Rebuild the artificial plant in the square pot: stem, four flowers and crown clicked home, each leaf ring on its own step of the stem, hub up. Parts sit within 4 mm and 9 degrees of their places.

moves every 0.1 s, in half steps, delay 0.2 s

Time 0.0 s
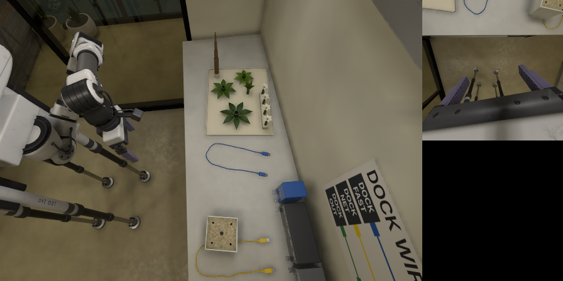C564 R428646318511599495528492404110e385619398

hold
B505501500
B517505500
B533509500
B545513500
B549514500
B545513500
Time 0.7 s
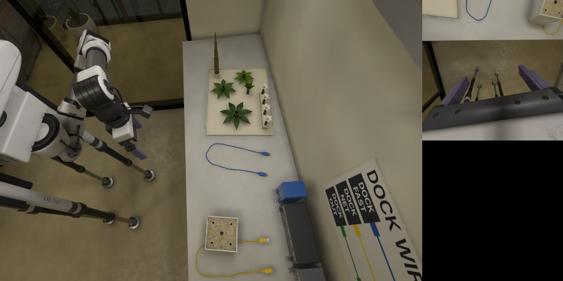C564 R440646322512599495528492404110e397619402

B534509500
B518505500
hold
hold
hold
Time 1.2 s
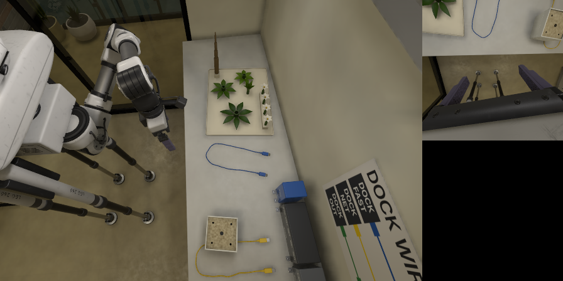C564 R456646327511599495528492404110e412619407

hold
hold
hold
hold
hold
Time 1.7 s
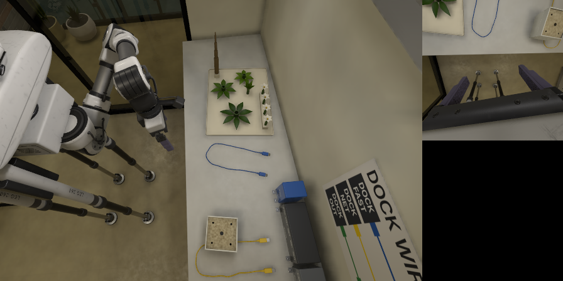C564 R455646327511599495528492404110e412619407

R504508520502498496460
R510518542503494493460
R516528566506492487460
R522534582507490484500
R524538592508488482460e416524530
R525540597510486483462e409520527
